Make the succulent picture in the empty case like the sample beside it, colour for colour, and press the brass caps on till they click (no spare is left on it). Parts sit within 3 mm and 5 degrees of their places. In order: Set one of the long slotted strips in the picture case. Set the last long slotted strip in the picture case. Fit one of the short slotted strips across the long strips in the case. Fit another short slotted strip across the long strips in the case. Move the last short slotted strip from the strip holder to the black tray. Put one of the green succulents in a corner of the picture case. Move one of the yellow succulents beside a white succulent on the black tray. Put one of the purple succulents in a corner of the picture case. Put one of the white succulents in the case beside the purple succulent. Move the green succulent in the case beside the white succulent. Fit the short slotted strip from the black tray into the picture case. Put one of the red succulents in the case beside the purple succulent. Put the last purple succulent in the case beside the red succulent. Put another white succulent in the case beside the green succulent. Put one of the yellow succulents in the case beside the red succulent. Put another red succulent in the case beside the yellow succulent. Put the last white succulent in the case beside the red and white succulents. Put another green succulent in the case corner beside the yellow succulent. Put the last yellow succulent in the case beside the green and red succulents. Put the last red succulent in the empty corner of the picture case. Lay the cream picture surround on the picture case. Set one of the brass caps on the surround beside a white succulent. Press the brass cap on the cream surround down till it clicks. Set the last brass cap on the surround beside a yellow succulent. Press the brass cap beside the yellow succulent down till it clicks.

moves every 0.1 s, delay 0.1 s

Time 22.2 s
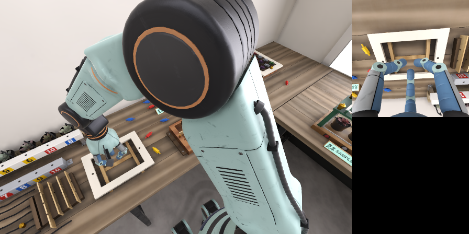C552 R442641315501600498400501497019t500482646i515509646m486509646e504525288

R444501466500480501500
R444501466500480501500
R444500465500480501500
R445500465500480501500
R446500467500480501500
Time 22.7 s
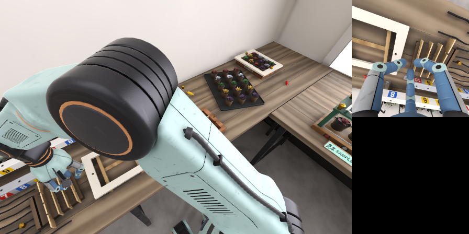C552 R411641296501600499408501460019t500482646i515509646m486509646e486536282

R451502470500481501500
R464512478500487501500
R478522486500493501500
R490523494
R497518499
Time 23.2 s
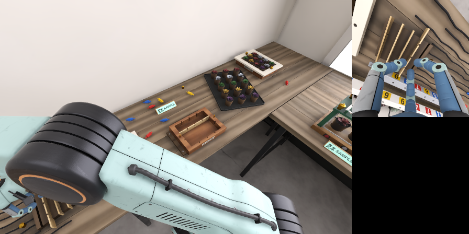C552 R389646282501600500423501436019t500482646i515509646m486509646e470553275

R500509501
hold
hold
hold
hold
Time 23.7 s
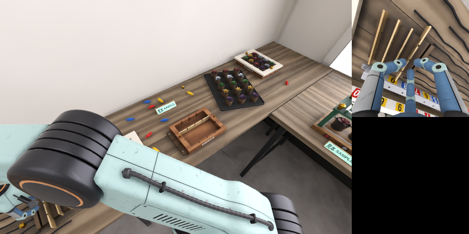C552 R388651282501600500423500436019t500482646i515509646m486509646e468555275

R500505500
R500509500
R500514500
R499516500
R499514500
R499510500
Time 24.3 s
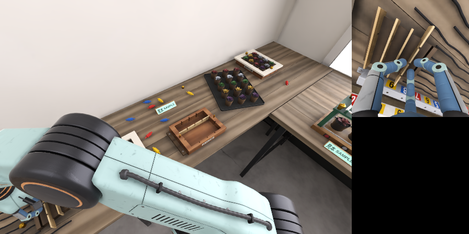C552 R388656282501600500423500436019t500482646i515509646m486509646e467557275

hold
hold
hold
hold
Rt500504500i496497500m503498500
hold
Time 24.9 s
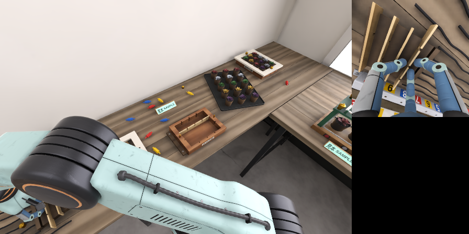C552 R388659282500600500423500436019t500482646i515509646m486509646e466559275

Rt500504500i496497500m503497500
Rt500504500i496498500m503497500
Rt500504500i496498500m504498500
Rt500504500i496497500m504498500
Rt500499500i500499500m504498500
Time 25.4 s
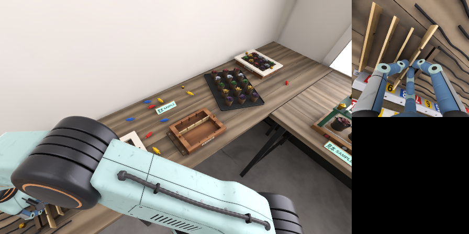C552 R388659282500600500423500436007t500488647i509506647m490506647e466559275

Rm504497500
R500501500m505497500
Rt500506498i492495496m506496496
Rt500515493i481490488m516490488
Rt500523487i473485479m524485478
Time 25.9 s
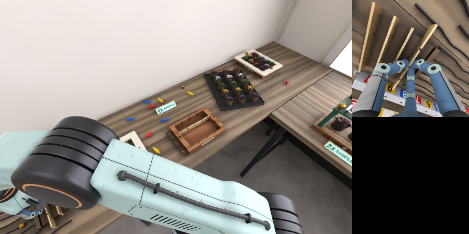C552 R388659282501600500423500436002t500488647i507504646m495504647e466559275

R500498500t500523486i473484477m525485477
R500492500
R500483500m525485478
R500470500
R502461501
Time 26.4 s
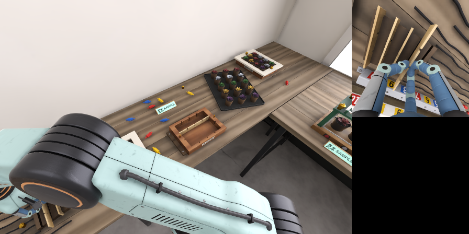C552 R388654282500600500423500436000t500490646i506503646m495503646e467557275

R511461505500503500500
R522471511500507500500
R533483518500511500500
R542494523500515499500
R547499526500517499500
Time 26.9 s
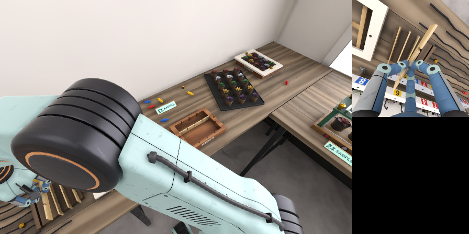C552 R399639287500600500416500446000t500490646i506503646m495503646e477543277

R548500526500516499500
R548500525500516499500
R548500525500517499500
R549500526500517499500
R548500526500516499500
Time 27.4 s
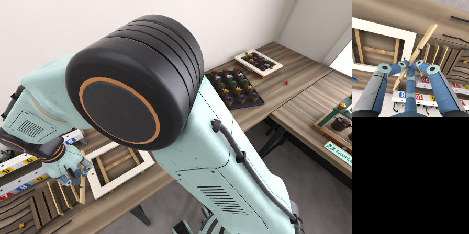C552 R425639301500600500403500474000t500490646i506503646m495503646e494529283

R547500526500516499500
R548500526500517499500
R548500526500516499500
R547500525500516498500
R547500525500516498500
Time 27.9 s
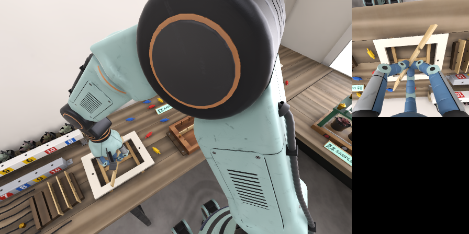C552 R451639315500600499400500504000t500490646i506503646m495503646e510521286

R548500526501516499500
R548500526501517499500
R547500525500516499500
R548500526500516499500
R547500526500516499500
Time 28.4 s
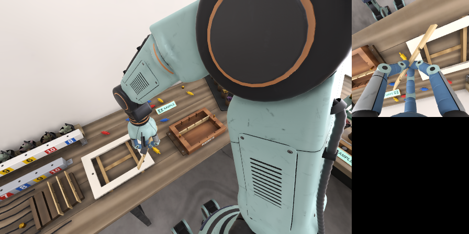C552 R477639329501600498406501535000t500490646i506503646m495503646e522517286

R546500526501516499500
R547500526501516499500
R547500526500516499500
R546500526500517498500
R547500526500517498500
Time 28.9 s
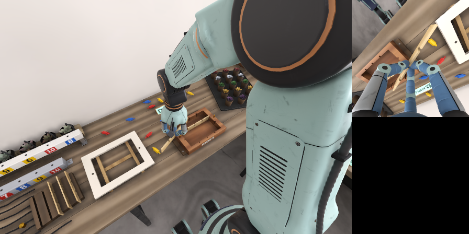C552 R503639343501600498421502561000t500490646i506503646m495503646e530515288

R547500526500516499500
R542500524501516499500
R536503520501516499500
R528515516500511499500
R520526512500505499500
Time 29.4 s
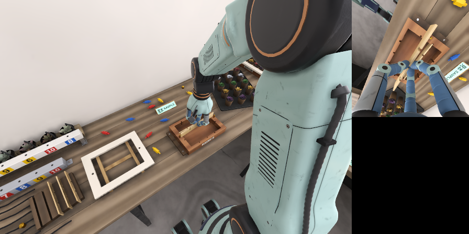C552 R526640355501600498443503582000t500490646i506503646m495503646e535517293

R511527507
R503519502
R500510499
hold
hold
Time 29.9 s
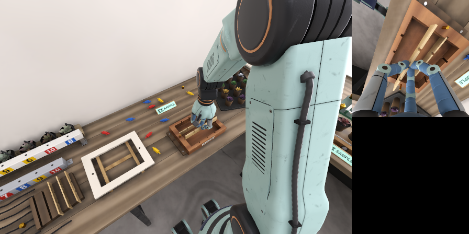C552 R530650358502600497445503583000t500490646i506503646m495503646e535521302

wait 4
R500501500
R500502501500501500500
R500503501500502501500
R500503500
R500503500
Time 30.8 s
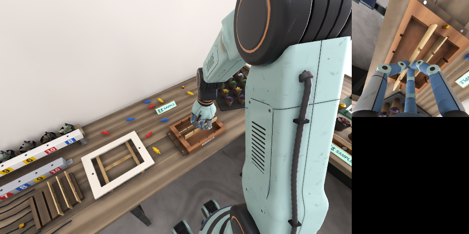C552 R530651358501600497446503584000t500490646i506503646m495503646e535522303

R500504500
R500505500
R500505500
R500504500
R500504500
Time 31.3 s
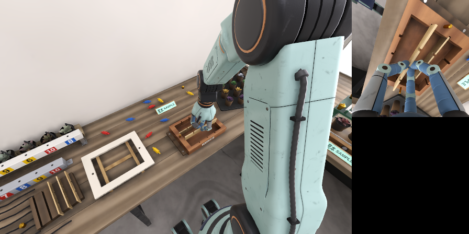C552 R530653358501600497446502584000t500490646i506503646m495503646e535522305

R500503500
hold
hold
R500504500
R501507500
